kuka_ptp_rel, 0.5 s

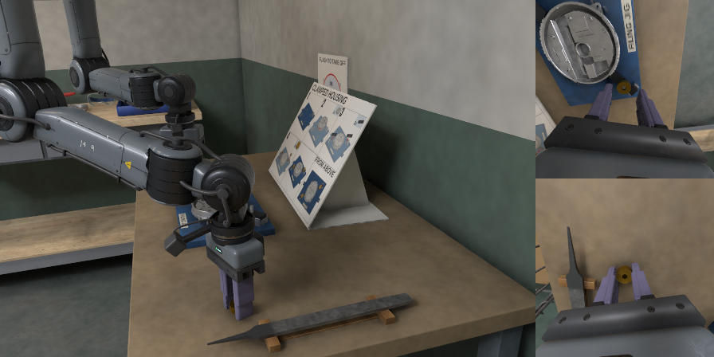R joints -6 0 32 84 -17 -79 -40, 335 -432 13, 0 0 -100, -42 91 0, 26. L joints -6 9 -53 102 26 -91 103, 262 8 91, 0 0 -100, -97 26 0, 44. Torso joints 678. Base. Camera 300 -1014 431, 15 93 -34, 98 -17 -5

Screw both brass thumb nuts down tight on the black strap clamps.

R: PTP_REL {A1 -1.42, A2 -1.93, A3 -1.96, A4 6.71, A5 -1.66, A6 -4.48, A7 -0.36}
R: GRIP(0.0)
L: PTP_REL {A1 -1.27, A2 -1.65, A3 2.24, A4 -3.89, A5 -0.71, A6 3.74, A7 -1.67}
